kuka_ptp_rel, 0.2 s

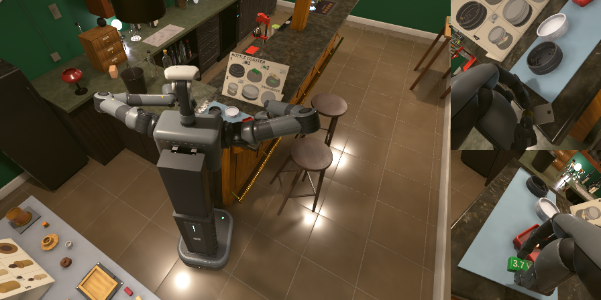R joints 25 116 -46 132 133 -30 -53, 407 -316 58, 0 1 -100, 52 85 1, 6, tips 16 30 123, 25 60 124, 6 44 68, -13 40 60. L joints 49 83 -67 133 58 -38 30, 497 142 67, 2 -3 -100, -72 70 -4, 4, tips 17 -30 108, 25 -56 109, 6 -45 65, -13 -42 58. Torso joints 860. Base. Camera -642 -262 1131, 61 9 -78, 14 -99 0

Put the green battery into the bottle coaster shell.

R: PTP_REL {A1 1.07, A2 -7.29, A3 3.01, A4 -0.96, A5 -6.14, A6 -3.48, A7 4.37}
R: GRIP(0.0)
R: SET_thumb({thumb_x 1.0, thumb_y -0.4, thumb_z 0.1})
R: SET_middle({middle_x 0.0, middle_y 0.0, middle_z -1.8})
R: SET_ring({ring_x 0.0, ring_y 1.0, ring_z -1.8})
L: PTP_REL {A1 -0.02, A2 -0.45, A3 -0.07, A4 -0.05, A5 -0.97, A6 -0.63, A7 1.30}
L: GRIP(0.3)
